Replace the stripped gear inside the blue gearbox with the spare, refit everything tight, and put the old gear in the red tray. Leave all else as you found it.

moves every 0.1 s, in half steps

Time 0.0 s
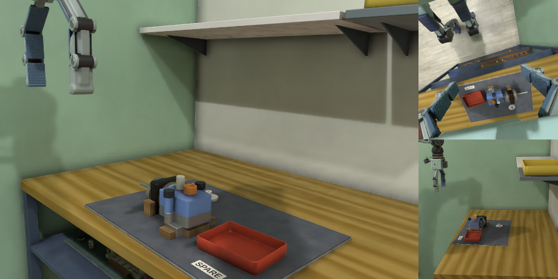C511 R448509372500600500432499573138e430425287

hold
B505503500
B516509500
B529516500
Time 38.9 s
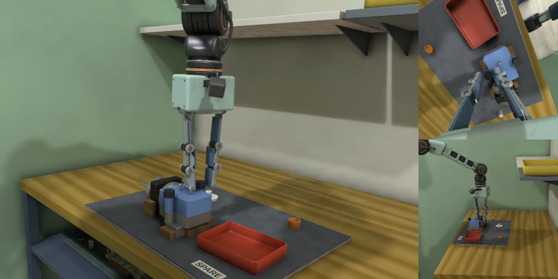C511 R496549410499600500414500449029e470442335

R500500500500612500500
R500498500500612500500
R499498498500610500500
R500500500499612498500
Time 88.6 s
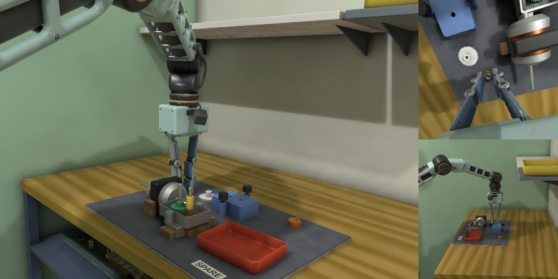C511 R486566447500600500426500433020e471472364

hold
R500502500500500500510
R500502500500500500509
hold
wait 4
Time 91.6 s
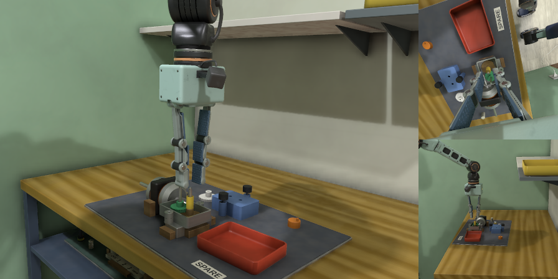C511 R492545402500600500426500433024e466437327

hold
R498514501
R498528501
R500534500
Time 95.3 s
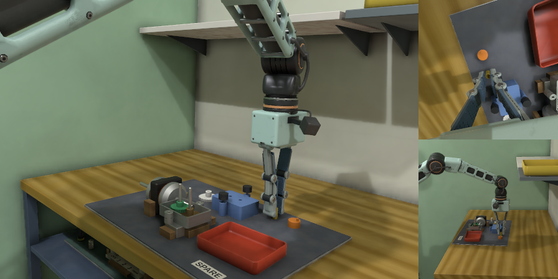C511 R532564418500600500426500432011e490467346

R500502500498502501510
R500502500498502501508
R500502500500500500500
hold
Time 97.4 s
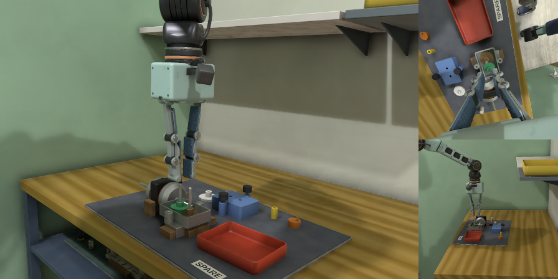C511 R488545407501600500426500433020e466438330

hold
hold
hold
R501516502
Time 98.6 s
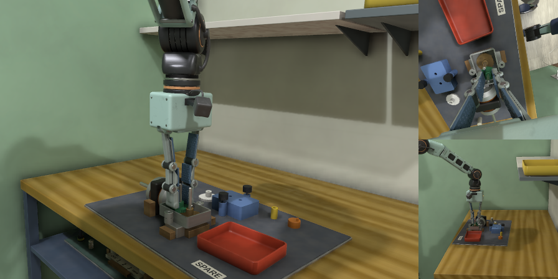C511 R487557407500600500426500433020e469442334

R500500500500500500489
hold
hold
hold
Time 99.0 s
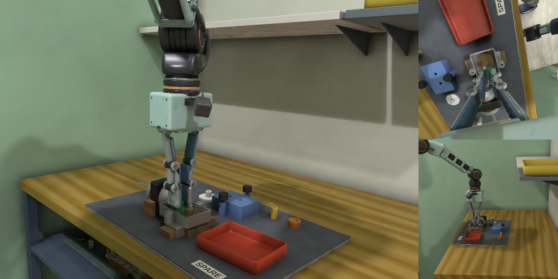C511 R487557407500600500426500433012e469442334

hold
R500500500500500500496
R500500500500500500504
hold
hold
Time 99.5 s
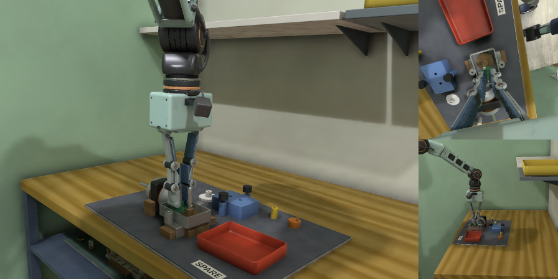C511 R487557407500600500426500433012e469442334

R500486500
R500468500
R500444500
R500426500
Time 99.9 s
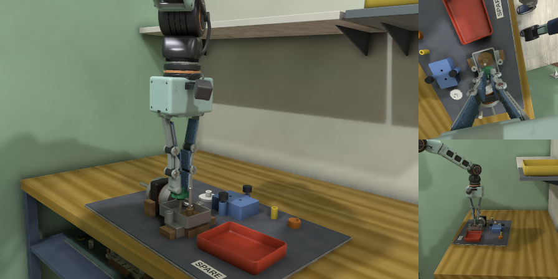C511 R487548407500600500426500433012e467440332

R500416500
R506422500
R528456499
R552498499
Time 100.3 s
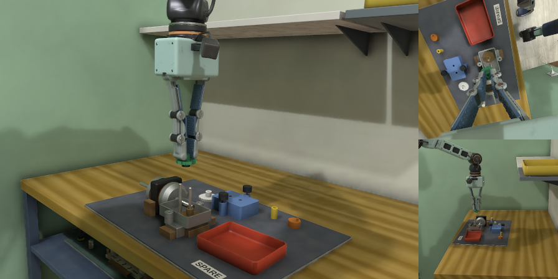C511 R491535407500600500426500433012e465437328

R575534498
R582552497
R585560497
R581564498
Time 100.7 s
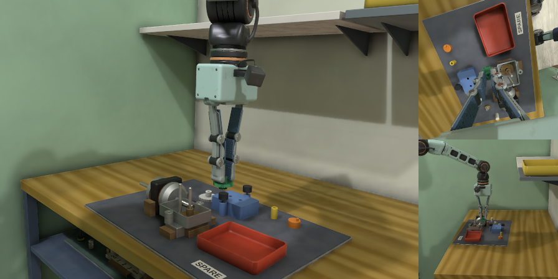C511 R509546407499600499426499433012e474443332

R577568496
R565566499
R547556499
R527542500
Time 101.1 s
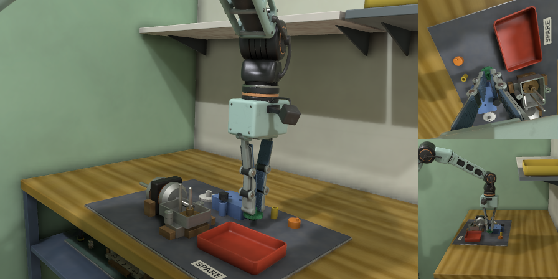C511 R521559406499600500426499433012e484452336

R510526499
R503518500
R500508500
hold
hold
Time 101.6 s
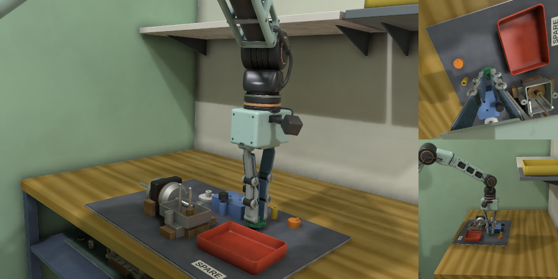C511 R522562406500600500426500433012e485454337

R500502500500500500510
R500502500500500500508
hold
hold
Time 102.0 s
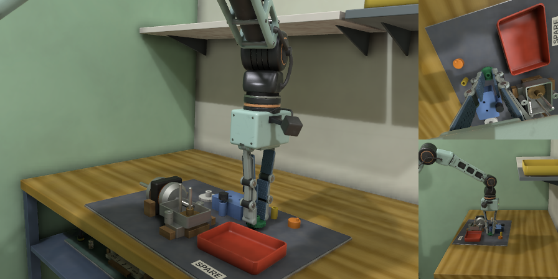C511 R522563406500600500426500433020e485454337

hold
hold
R500488500
R497472500
R485456498
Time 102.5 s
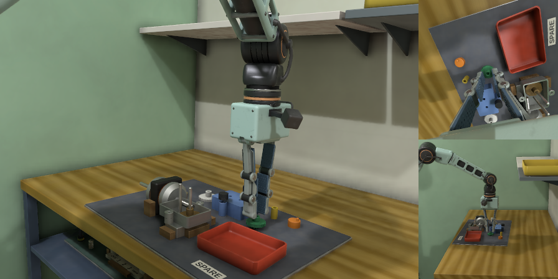C511 R522559406500600500426500433020e484453336

R468448497
R445442492
R427442490
R416450489
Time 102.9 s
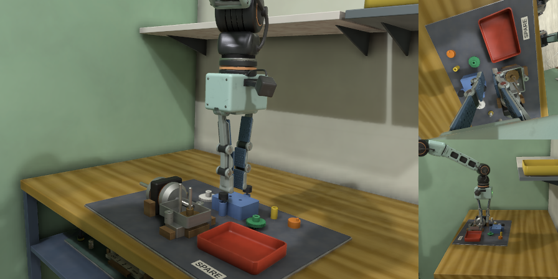C511 R511548405500600500426501433020e476444331

R413462489
R424480489
R440496492
R461510495
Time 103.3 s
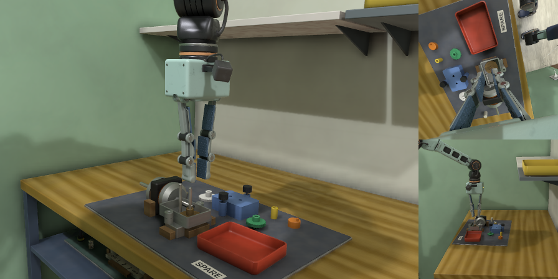C511 R493543402501600500426500433020e467437327

R482514497
R494510500
hold
R500500500
hold
R500502500
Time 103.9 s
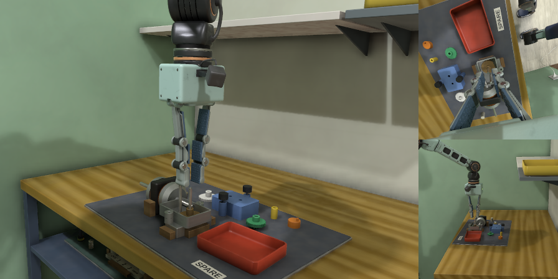C511 R492545402500600500426500433020e466437327

R500512500
R500526500
R500542500
R500550500
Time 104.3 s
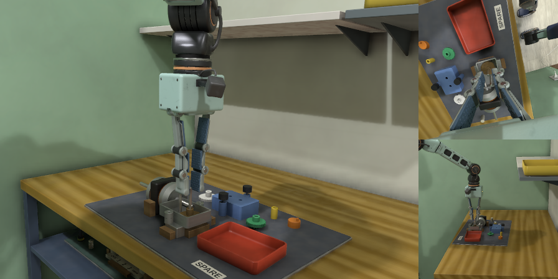C511 R492549402500600500426500433020e468438329

R502544499
R502530499
R500518500
R498510501
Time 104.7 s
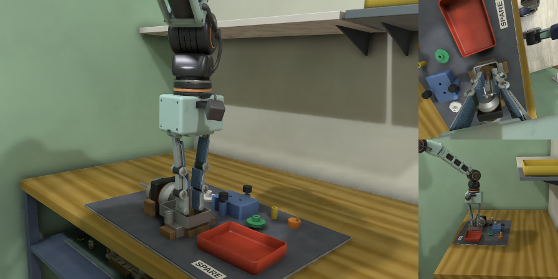C511 R492557402500600500426500433020e470441331

R500504500
R500504500
R500502500
hold
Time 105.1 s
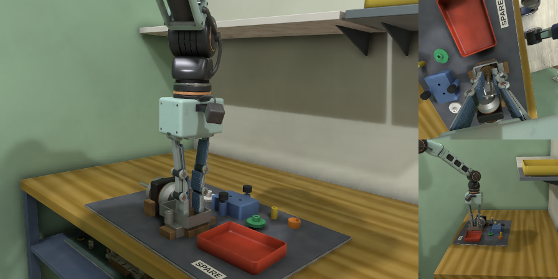C511 R492558402500600500426500433020e470441332

R499500498500500500488
hold
R500500500
hold
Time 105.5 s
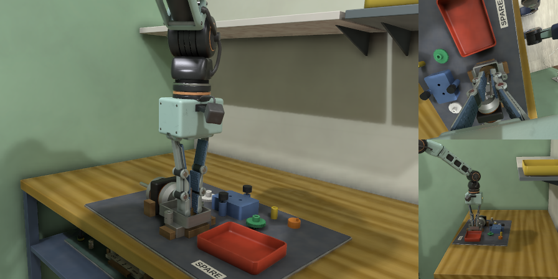C511 R492558402500600500426500433012e470441332

hold
R500500500500500500496
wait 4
R500486500
R500470500
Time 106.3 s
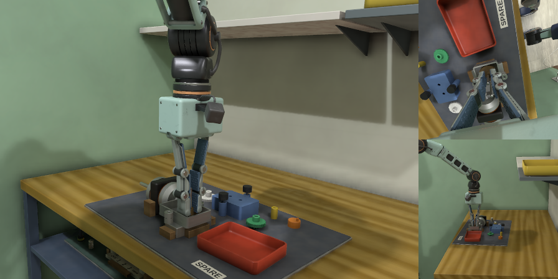C511 R492558402500600500426500433012e470440331

R500448500
R500432500
R503424500
R506428498
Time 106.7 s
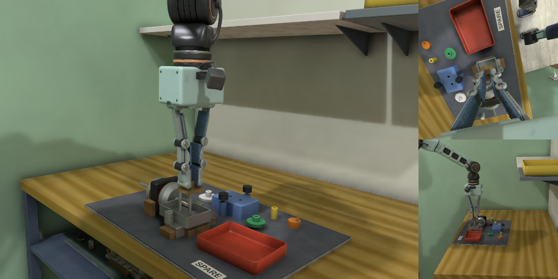C511 R492544402500600500426500433012e466436327

R517454485
R532486472
R547518459
R554542452
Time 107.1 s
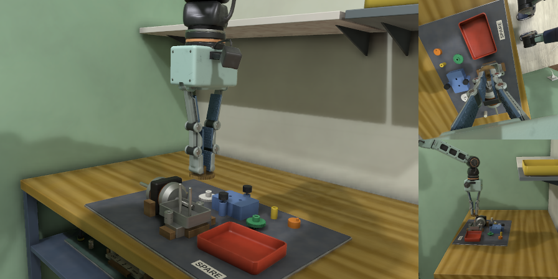C511 R498539396500600500426500433012e466435323

R557558450
R556562451500500500500
R547556459
R538548467
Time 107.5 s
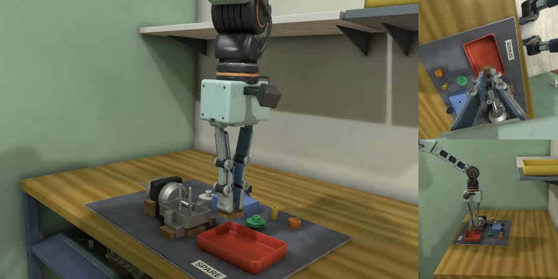C511 R509550387499600500426499433012e472437321

R526534478
R515520487
R506508495
R500502500
